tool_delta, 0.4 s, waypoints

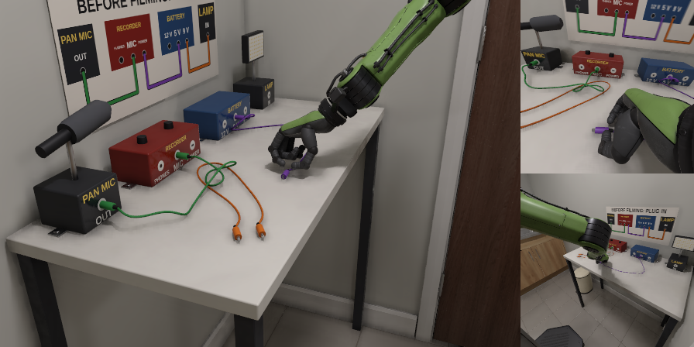R 50 405 920, -26 89 -37, -82 0 58, 6, tips 17 32 107, 18 62 108, 6 43 74, -10 40 66. Base. Camera 419, -1 41 91, 100 2 0

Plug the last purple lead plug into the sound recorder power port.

R500499500502500496494t500505500i500495500m500500500r500500500 B500500500
